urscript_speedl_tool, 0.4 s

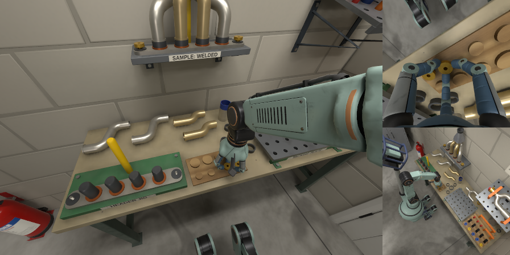R 138 475 275, 0 100 0, -70 0 71, 24, tips 0 -21 146, 16 10 146, -17 9 146. Base. Head -14 45. Camera 1259, 0 70 71, 100 0 0

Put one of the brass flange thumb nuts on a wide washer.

speedl(in_tool([0.003, 0.001, -0.021, 0.00, 0.00, 0.00]), a=5)
rq_move(239)
set_thumb([0.000, 0.000, 0.000])
set_index([0.000, 0.000, 0.000])
set_middle([0.000, 0.000, 0.000])
set_base([0.000, 0.000, 0.000])
set_head([0.00, 0.00])
